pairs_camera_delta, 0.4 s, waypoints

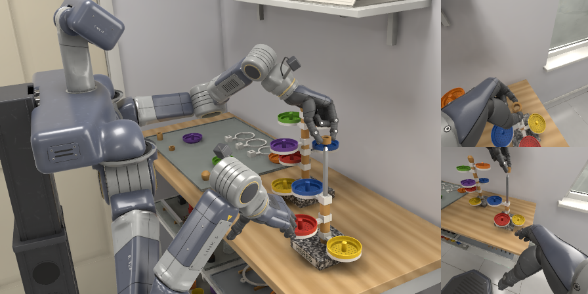R 76 171 1062, -22 67 71, 90 -14 41, 96, tips 15 -12 123, 21 106 124, 4 106 125, -13 107 122, -28 104 102. L 252 -25 1220, 25 96 -7, -91 21 -37, 11, tips 15 -27 125, 16 -63 126, 6 -44 68, -10 -42 61, -22 -41 55. Base. Camera 1631, -7 -93 -37

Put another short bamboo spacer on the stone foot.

R: position x=+0 y=+0 z=+0 thumb thumb_x=+0 thumb_y=+0 thumb_z=+0 | L: position x=+4 y=+30 z=+12 grip=-11 thumb thumb_x=+1 thumb_y=-8 thumb_z=-2 index index_x=+1 index_y=+7 index_z=-2 middle middle_x=+0 middle_y=+0 middle_z=-1 ring ring_x=+0 ring_y=+0 ring_z=-1 little little_x=+1 little_y=+0 little_z=-1 | base forward=+0 left=+0 turn_left=+0.0
